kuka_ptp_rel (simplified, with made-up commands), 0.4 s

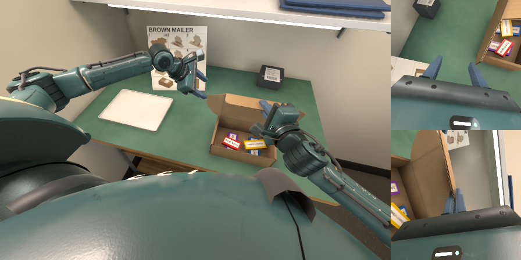R joints 37 36 -65 120 -14 -46 -22, 506 -18 223, 85 49 -20, 21 3 98, 2. L joints 55 56 -61 101 75 -49 -39, 558 200 181, 50 -47 -72, -86 -33 -39, 63. Torso joints 450. Base. Head 24 53. Camera 97 30 569, 54 24 -80, 41 -91 0

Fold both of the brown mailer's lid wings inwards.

R: PTP_REL {A1 0.01, A2 -0.03, A3 -0.01, A4 -0.11, A5 0.01, A6 0.06, A7 0.02}
R: GRIP(0.5)
L: PTP_REL {A1 -0.58, A2 -1.61, A3 -1.20, A4 0.34, A5 7.97, A6 0.24, A7 -4.99}
L: GRIP(66.3)
